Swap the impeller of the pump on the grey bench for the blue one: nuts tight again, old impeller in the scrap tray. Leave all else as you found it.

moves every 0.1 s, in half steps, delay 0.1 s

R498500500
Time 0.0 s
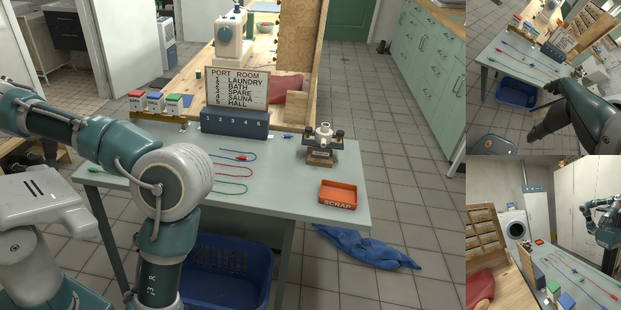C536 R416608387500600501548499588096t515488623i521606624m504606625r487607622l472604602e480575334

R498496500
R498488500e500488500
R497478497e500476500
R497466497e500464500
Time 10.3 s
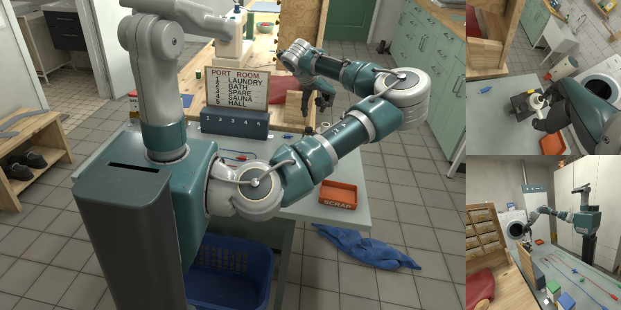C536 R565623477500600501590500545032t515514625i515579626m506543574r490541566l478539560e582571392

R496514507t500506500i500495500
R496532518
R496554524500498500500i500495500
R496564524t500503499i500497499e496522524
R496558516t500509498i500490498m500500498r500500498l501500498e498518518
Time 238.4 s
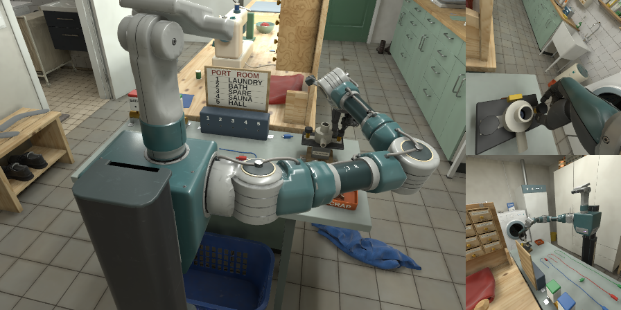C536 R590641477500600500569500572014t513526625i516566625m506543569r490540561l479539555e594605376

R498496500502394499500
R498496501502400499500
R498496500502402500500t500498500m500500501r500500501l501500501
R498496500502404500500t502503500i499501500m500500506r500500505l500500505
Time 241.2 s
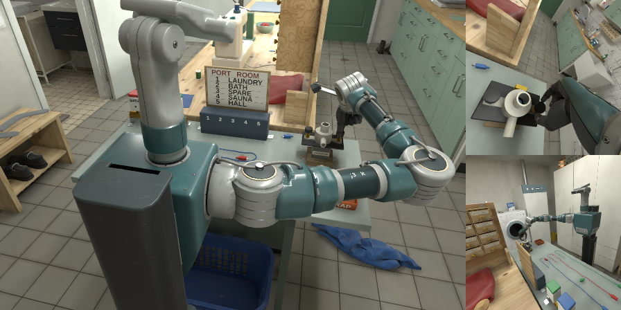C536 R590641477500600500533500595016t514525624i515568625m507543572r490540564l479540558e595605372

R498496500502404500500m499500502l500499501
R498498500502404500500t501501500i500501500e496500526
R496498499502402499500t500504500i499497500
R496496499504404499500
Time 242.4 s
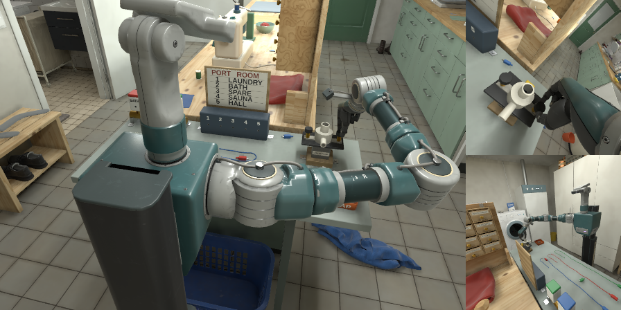C536 R590641477500600501525499597010t513529624i516564624m506543570r490540563l479539556e595605372

R496500499500610502500t503514496i501488496l500500499
R496500499498612500500t501504499i500497499m500500501r500500501l500499501
R496500501498592500500t500499500i499501500m500500502r500500502
R496500499498516500500i500501500
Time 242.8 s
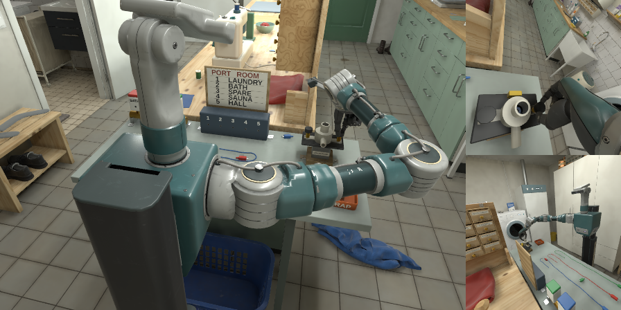C536 R590641477500600502584499554011t512528624i516565624m506543569r490539561l479539555e592604384

R499500498498438500500i500501500
R502498492500398498500t501500500e519500426
R501496494500392498500e515498436
R498498500500394498500i500499500
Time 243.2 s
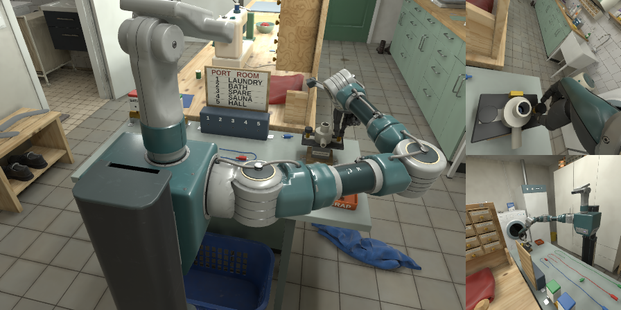C536 R590641477500600501557499582013t514526624i516566625m506543570r490540563l479539556e594604374

R498500501502398500500i500498500
R496498501502402500500
R499496498502404500500
R496496499502400500500t501500500i499499501m500500504r500501503l500500504
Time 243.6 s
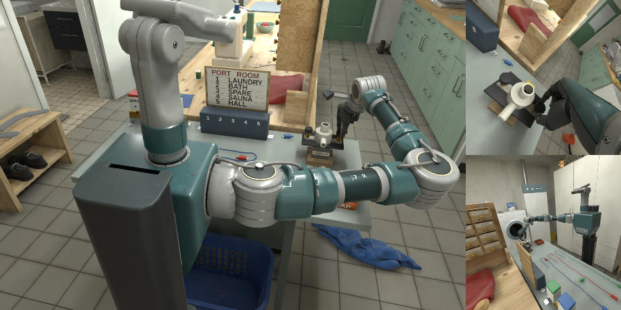C536 R590641477501600500490500600013t514526624i516566625m506543570r490540563l479539556e594605372

R496496499502398500500t502508498i500495499m500500503l500500503e487506563
R496498499502432500500t502516496i501487496m500501500r500501499l500501500
R496498499502508500500t502522493i503482493m500500497l501500497
R497498497500572500500i503484494m500500497r500500497l501501497
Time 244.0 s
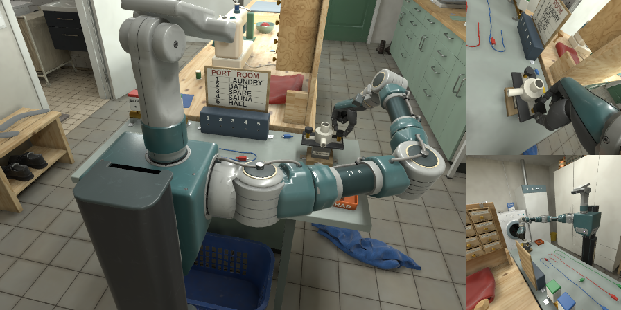C536 R590641477500600500440499580011t516527624i515563624m506543572r490541564l479539557e593606379

R497498495500596500500t501522493m500500497r500500497l501501498
R499498498500598500500t503521494i502483494m500500497l500501498
R498498500500596500500t504520494m500500497r500500497l500500498
R496498499500596500500m500500497l500500498e501488504
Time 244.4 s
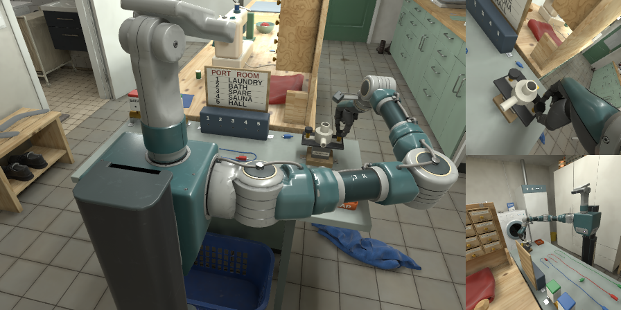C536 R590641477500600501501499600010t513529624i516564624m506543568r490541561l479540554e595605371

R496500499498600500500m500500497r500501497l500501498
R496500499498604500500t503515496i502487496r500500498
R496500499498606500500t501505499i501495499m500500501r500500501l500500501
R496500499500592500500t500499500i500501500
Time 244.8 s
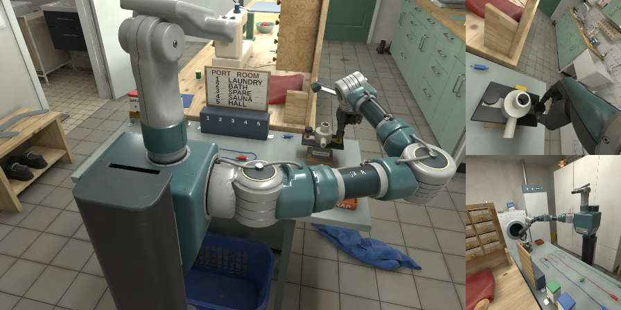C536 R590641477500600501566500575010t513529624i515564624m506543565r491541558l479541552e593604379

R496500499500524500500i500501500m500500502
R498500500499448498500t501499500i500501500
R501498494499404498500e517498438
R499496496500396498500
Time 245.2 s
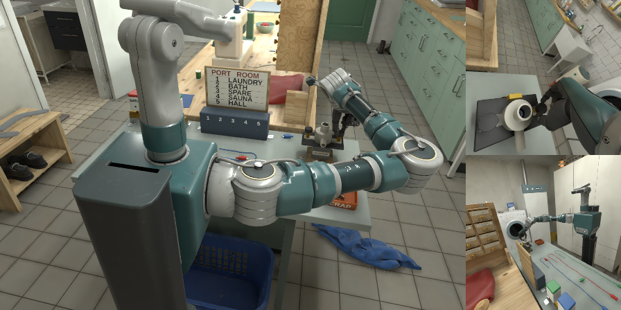C536 R590641477500600501567499574014t513526624i516566625m506543567r491541560l479540553e594604376

R499496498502398500500i500499500
R498498501502400500500
R498498500502402500500
R496496499504404499500t502500500i500502500m500500503r500500502l500499502
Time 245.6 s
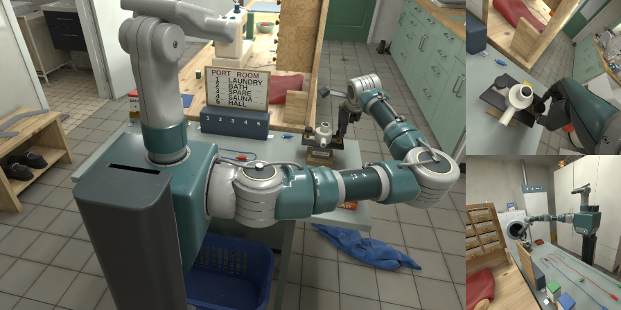C536 R590641477500600500503500600014t513526624i516566625m506543567r491541560l479540553e595605372

R496496499504402499500i500501500m500500508r499500507l500499506e493506539
R496498499502398499500t502509499i500493499m500500506r499500505l500499505
R496498499502446500500t502517496i502485496m500501500r500501500l501500500
R496498499500526500500t502521494i503481494m500500497r500500497
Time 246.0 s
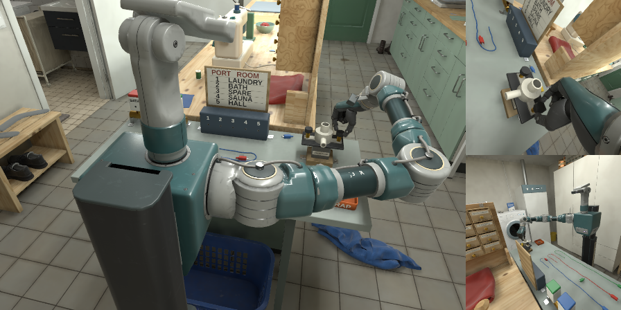C536 R590641477500600501445500584012t515527624i516566625m506543573r490540565l478539558e593606379

R497498497498582500500t501522493i502484495m500500497r500500497
R497498497500598500500t502522493i502483494m500500497r500500497l501501498
R496500499500596500500m500500497l500501498
R498500500500596500500m500500497r500500497l500500498e504490484
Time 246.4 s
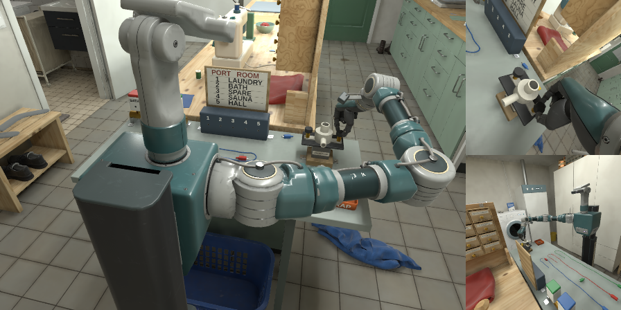C536 R590641477500600501488499599010t513529624i515564625m507544569r490541561l479540555e595605371

R498500500500596502500t505521493m500500497l500500498
R496500499500600502500m500500497r500501497l500501498
R496500499498604501500
R496500499498606500500m500501498r500501498l500501498e486496567
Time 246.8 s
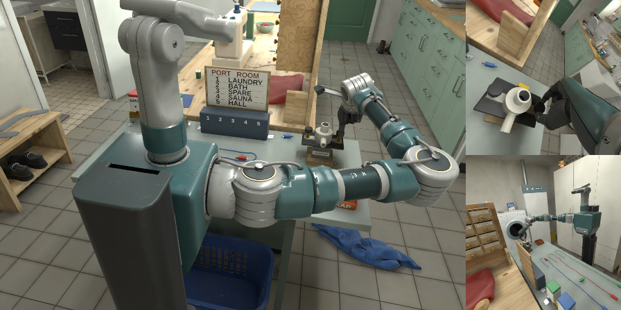C536 R590641477499600501546499589010t514529624i515564624m507544565r490541558l479540553e594603373

R496500499498594500500
R496500499498556500500
R496500499498522500500m500501499r499501499l500501500
hold
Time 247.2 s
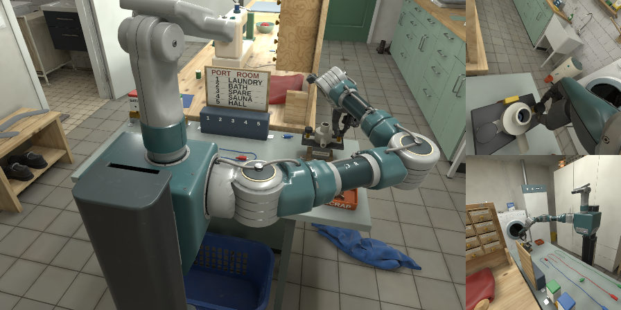C536 R590641477500600502589499546010t513529624i515564624m507545563r490542557l478541551e592603385

hold
Rt504514497i502489497
Rt501503499i500497499
Rt500499500i500501500
R496500499t500499500i500501500
Rt500498500i500502500
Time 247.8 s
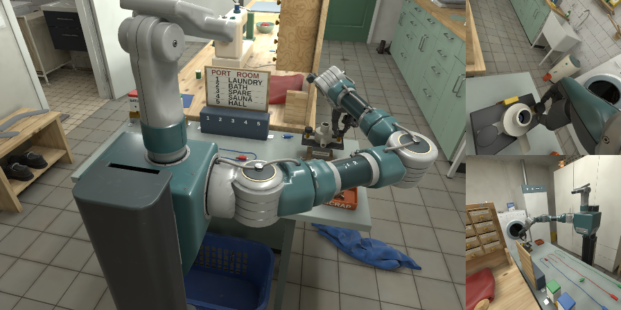C536 R590641477500600501589499546013t512527624i515565625m507545563r490543556l478542551e591603385

Ri500501500
R499498498500488500500
R499498498500454500500
R499498498502420500500
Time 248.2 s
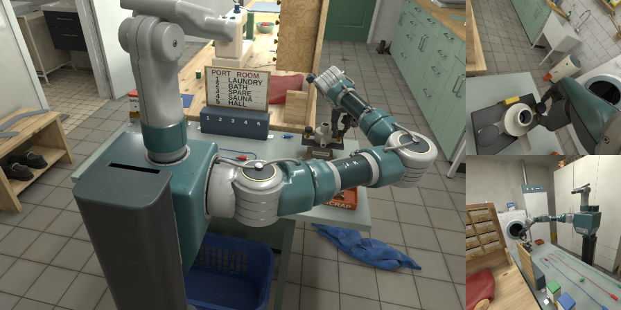C536 R590641477500600501586500551015t512526624i515567625m507545563r490543556l478542551e592603382

R499498498502404499500t502499500m500499505r501498504l500500502e518500434
R499496498502400499500i500501500m500499506r500499504l501498505
R498496500502400499500m500500506r500500505l501496505
R498498500502402500500t501500500i500501500m500501504r500499505l501498505
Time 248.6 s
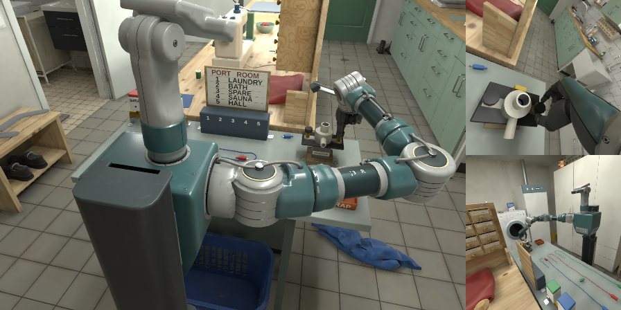C536 R590641477500600500544500590016t514525624i515567625m507544567r490541559l478542553e594603373

R498496500502404500500i500501501m500501503r500499505l500500503
R498496500504404501500t501503501i500499501m499499505r500499504l500500503
R496498499504402499500t501504500i500496500
R496498499502410499500t501501500i500498500m500499503e489504555
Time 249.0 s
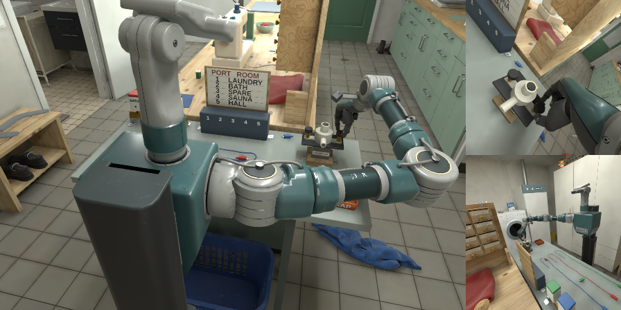C536 R590641477500600501470499595015t515526624i515568626m506544573r490540565l478539559e594605375

R494496501502442499500t501506498i501493498m501500500l501500500
R496496499502486500500t501514496i502486496m500500497r500500497l501500498
R497498497500538500500t501522493i503480493l501500497
R499498498498578500500t501522494m500500497r500500497
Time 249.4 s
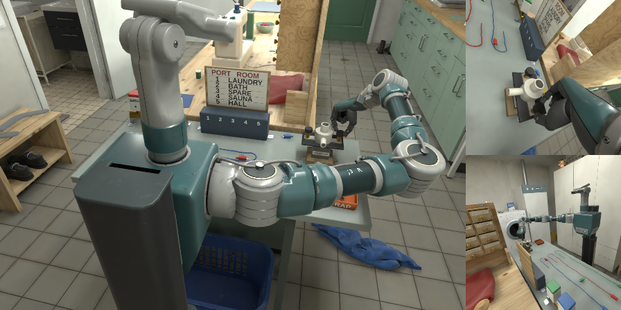C536 R590641477499600501443499582011t516527624i516563625m506544572r490540564l479539558e594605377

R499498498498594500500m500500497r500500497l501500497
R499498498500596500500t505521494m500500497r500500497
R499500498500596500500m500500497l500500498
R499500498500596502500t507521494m500500497r500501497l500500498e501492506
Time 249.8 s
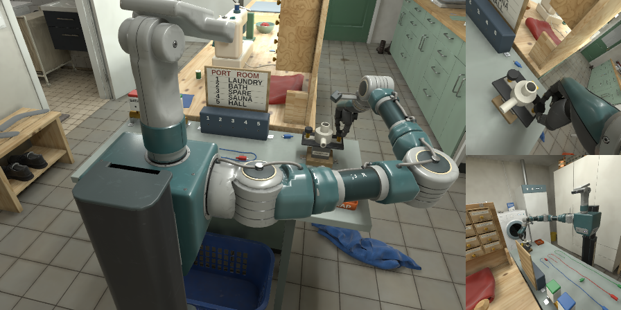C536 R590641477500600501504499600010t512528624i517563625m506544569r490540561l479539555e595604371

R498500500500596502500
R498500500498598501500t509520494m500500497r500501497l500501498
R499500498498600500500e484496560
R497500497498598500500t513520494m500501497r500501498
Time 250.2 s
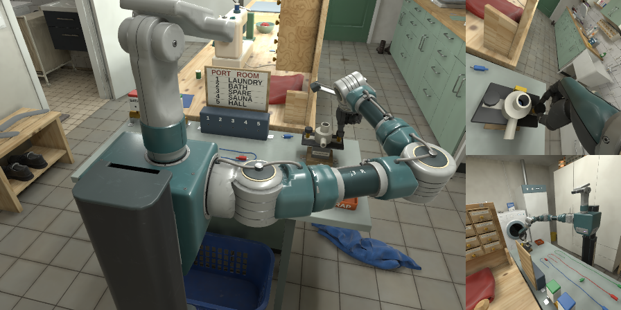C536 R590641477500600501558499581009t509529624i517562624m506544566r490541558l479539553e594603375

R495498497500566500500t514520494l500501499
R492498500500528500500
Rt515519494r499501499l500501499
Ri501484494l500501499
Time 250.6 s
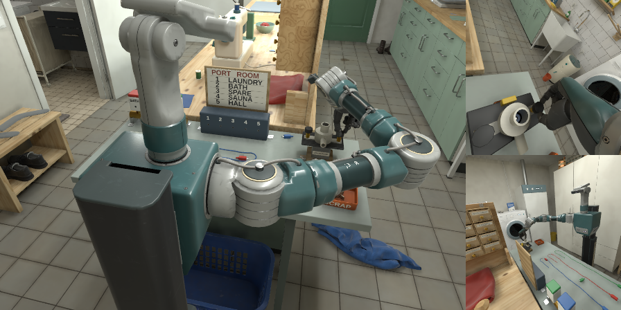C536 R591641476501600501589499545008t510530623i517562624m506545563r490542556l478541551e592602384

Rt511514496i501488496
Rt504505499i501495499r501500500
Rt500499500i501500500l500499501
Rt500499500i501501500
Rt501498500i501501500
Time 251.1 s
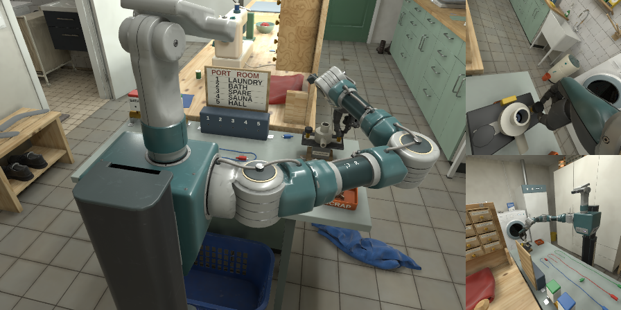C536 R591641476501600501589499545011t509529623i516564625m506545563r491542556l478541551e591602385

Rt501498500i501501500
hold
Ri500500499
Rt500498500i500501499
